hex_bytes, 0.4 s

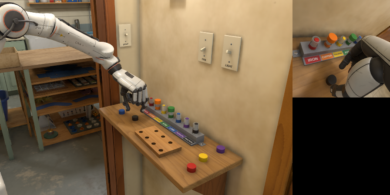R -57 466 1042, 1 100 -1, 95 -1 -30, 29, tips 21 31 177, 21 102 178, 9 61 105, -14 57 94, -30 56 84. Camera 528, 0 37 93, 100 1 0

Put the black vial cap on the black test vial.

7F07EF8558008007FFC91800800800800800800800800800800800800800800800
